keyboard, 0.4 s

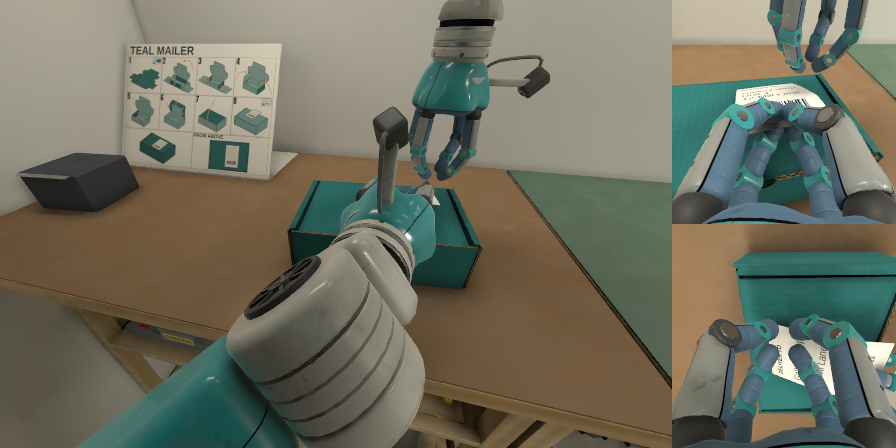R 135 139 341, 0 100 0, -81 0 -59, 16, tips 0 -15 123, 15 0 123, 0 15 123, -15 0 123. L 78 149 265, 38 15 91, 66 -74 -15, 0, tips 0 7 123, 7 0 123, 0 -7 123, -6 0 124. Base. Head 13 34. Camera 260, 0 56 83, 100 0 0

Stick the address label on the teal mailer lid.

R> a39 f24 w9 q1 L> d1 f9 s2 k19 j3 x1
